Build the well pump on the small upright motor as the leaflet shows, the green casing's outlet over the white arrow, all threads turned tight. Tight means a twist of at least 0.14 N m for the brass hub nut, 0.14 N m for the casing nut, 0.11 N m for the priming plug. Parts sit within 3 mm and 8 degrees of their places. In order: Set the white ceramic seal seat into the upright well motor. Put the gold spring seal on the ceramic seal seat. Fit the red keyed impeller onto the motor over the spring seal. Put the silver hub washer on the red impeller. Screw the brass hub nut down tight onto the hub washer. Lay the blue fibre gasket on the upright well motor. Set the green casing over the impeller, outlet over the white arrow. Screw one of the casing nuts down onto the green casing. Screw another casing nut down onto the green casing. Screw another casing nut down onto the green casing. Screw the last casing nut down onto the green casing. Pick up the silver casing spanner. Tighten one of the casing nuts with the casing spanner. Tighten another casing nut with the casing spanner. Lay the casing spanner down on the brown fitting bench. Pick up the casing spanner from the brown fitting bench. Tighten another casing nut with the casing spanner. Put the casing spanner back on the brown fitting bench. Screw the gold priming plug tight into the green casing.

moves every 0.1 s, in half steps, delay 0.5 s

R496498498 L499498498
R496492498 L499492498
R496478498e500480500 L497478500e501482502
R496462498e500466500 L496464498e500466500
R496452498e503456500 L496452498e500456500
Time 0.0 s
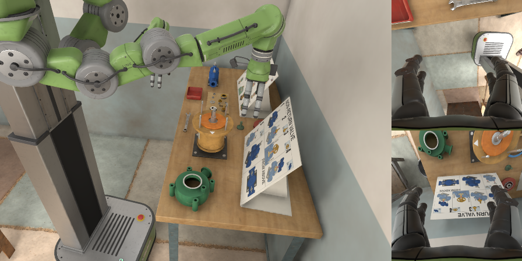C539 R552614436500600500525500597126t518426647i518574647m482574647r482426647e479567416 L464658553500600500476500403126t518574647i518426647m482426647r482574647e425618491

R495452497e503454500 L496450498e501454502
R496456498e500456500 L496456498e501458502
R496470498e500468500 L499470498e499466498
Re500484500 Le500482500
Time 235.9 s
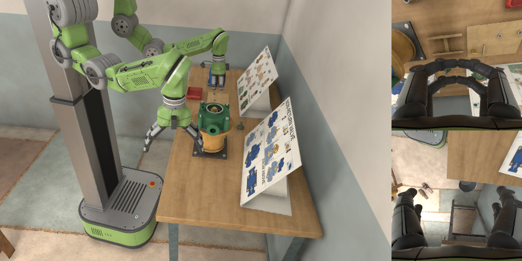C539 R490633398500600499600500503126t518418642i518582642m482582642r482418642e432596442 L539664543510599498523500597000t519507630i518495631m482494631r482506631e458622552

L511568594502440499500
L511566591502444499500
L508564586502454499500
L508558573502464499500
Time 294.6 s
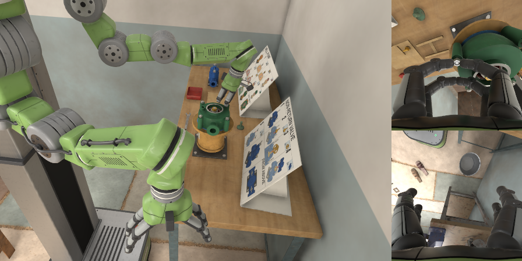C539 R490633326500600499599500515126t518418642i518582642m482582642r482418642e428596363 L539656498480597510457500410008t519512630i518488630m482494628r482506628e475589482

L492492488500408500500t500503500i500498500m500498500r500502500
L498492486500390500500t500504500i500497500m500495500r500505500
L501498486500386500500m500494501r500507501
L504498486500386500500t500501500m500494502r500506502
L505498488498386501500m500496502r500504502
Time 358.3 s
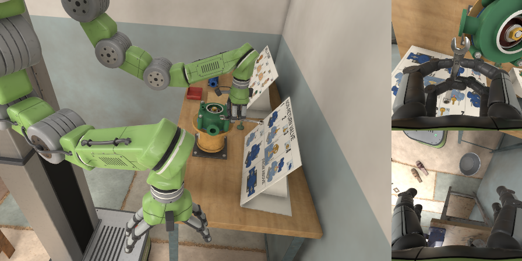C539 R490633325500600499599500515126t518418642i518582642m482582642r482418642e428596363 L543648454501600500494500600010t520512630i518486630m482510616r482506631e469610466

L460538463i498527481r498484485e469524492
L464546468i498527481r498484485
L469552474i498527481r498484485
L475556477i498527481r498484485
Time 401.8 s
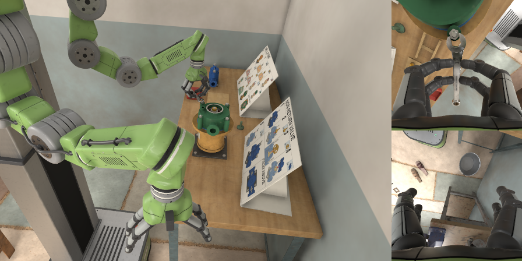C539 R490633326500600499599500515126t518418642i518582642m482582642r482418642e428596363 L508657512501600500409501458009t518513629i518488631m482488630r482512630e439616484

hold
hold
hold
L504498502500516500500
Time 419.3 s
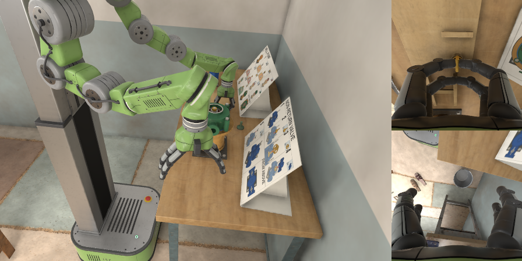C539 R503633374500600499599500516126t518418642i518582642m482582642r482418642e441596412 L550703554499600493599500488001t519509630i518492630m482494629r482505629e481612539

L496468495
L493452492500496500500
L486436475500478500500
L476422454498458501500
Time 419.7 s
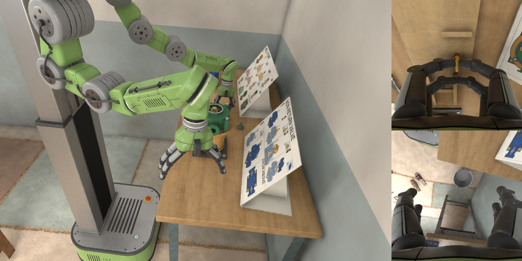C539 R503633374500600499599500516126t518418642i518582642m482582642r482418642e441596412 L550702555500600493599500488001t519509630i518492630m482494629r482505629e481612539

L467412435498436501500
L464410425500418503500
L463412421500406503500
L463414424498398501500
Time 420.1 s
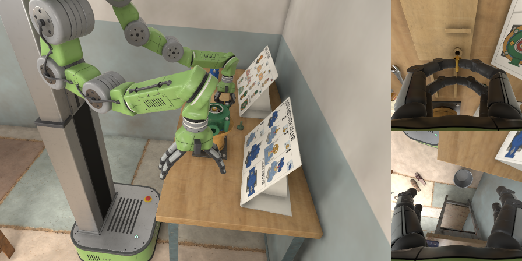C539 R503633375500600499599501516126t518418642i518582642m482582642r482418642e441596412 L549692552501600493600499495001t519509630i518492630m482494629r482505629e476613536

L464416425497394503500
L465418424497394503500
L469426419497394503500
L471436409497394503500e498486470
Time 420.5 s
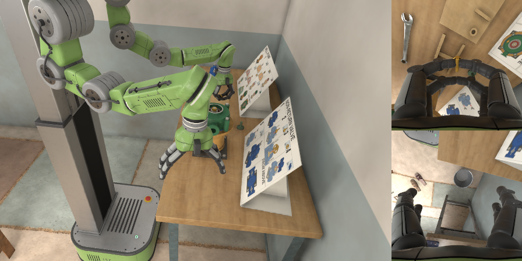C539 R503633374500600499599500516126t518418642i518582642m482582642r482418642e441596412 L542673537505600495587498550001t519509630i518492630m482494629r482505629e463616529

L476452396497398503500e505486466
L476468388498404501500e510488462
L463484397498422501500
L449494414498442501500
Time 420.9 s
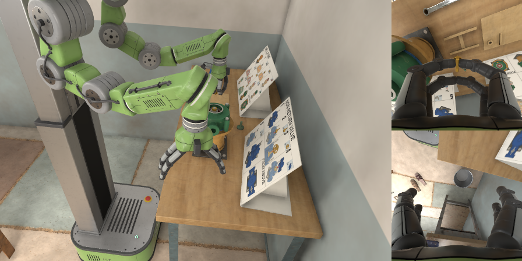C539 R503633374500600499599501516126t518418642i518582642m482582642r482418642e441596412 L535656520508600499525499597001t519509630i518492630m482494629r482505629e456615523

L446498441498462501500
L454498466498478501500
L474500485498490501500
L492500497498496501500
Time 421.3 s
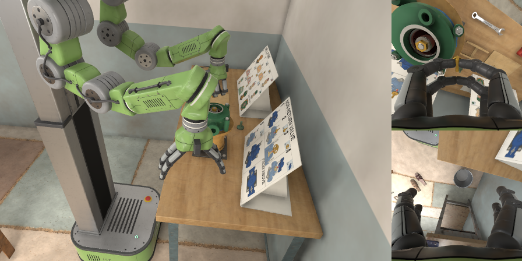C539 R503633374500600499599500516126t518418642i518582642m482582642r482418642e441596412 L529648498508600504457500590001t519509630i518492630m482494629r482505629e455614516

hold
hold
hold
L493506498498502501500
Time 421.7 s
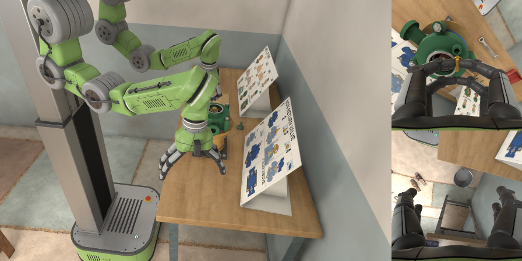C539 R503633374500600499599500516126t518418642i518582642m482582642r482418642e441596412 L520648488507600505439500580001t519509630i518492630m482494629r482505629e451615514

L490512495
L492516497
L496516498e497504500
L498510501e499500498
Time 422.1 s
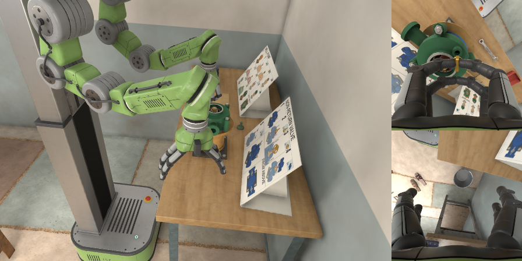C539 R503633374500600499599500516126t518418642i518582642m482582642r482418642e441596412 L520648488506600504439500579001t519509630i518492630m482494629r482505629e451615514

Le502500499
hold
hold
L502500496500544500500t500492495i500513492m500511494r500489493
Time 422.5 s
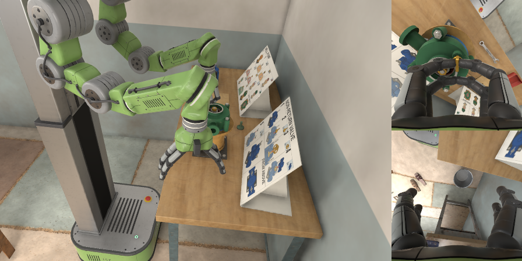C539 R503633374500600499599500516126t518418642i518582642m482582642r482418642e441596412 L519651487505600504439500580001t519509630i518492630m482494629r482505629e450616514

L503498492500590500500t500486490i500520485m500518487r500481486
L501498489500606500500t500483487i500525480m500523482r500477481
L499498487500606500500
L497498487499606498500t500482487i500526479m500523482r500476481
L492498488499606498500
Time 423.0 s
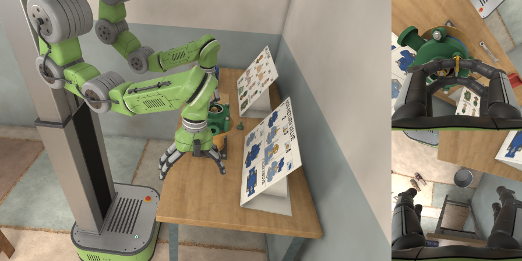C539 R503633374500600499599500516126t518418642i518582642m482582642r482418642e441596412 L519652487506600503443500582001t519509630i518492630m482494629r482505629e450616514

L491498489500606500500
L488500492500606500500
L486500493500606500500
L483500496500606500500
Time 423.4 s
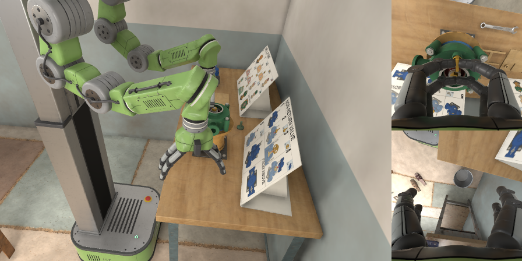C539 R503633374500600499599500516126t518418642i518582642m482582642r482418642e441596412 L520652484506600499519500598001t519509630i518492630m482495629r482505629e449614515

L483500499499606498500
L483500502499606498500
L484500506500606500500
L484500509500606500500
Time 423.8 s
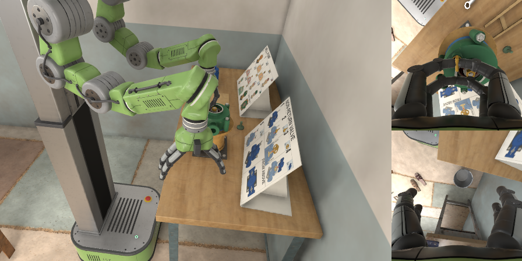C539 R503633374500600499599500516126t518418642i518582642m482582642r482418642e441596412 L518652481503600494584500555001t519508630i518491630m482494629r482505629e448610515

L486500512500606500500
L488500513500606500500e500488500
L490500516499606498500e500500500
L493500517499600498500e500498500
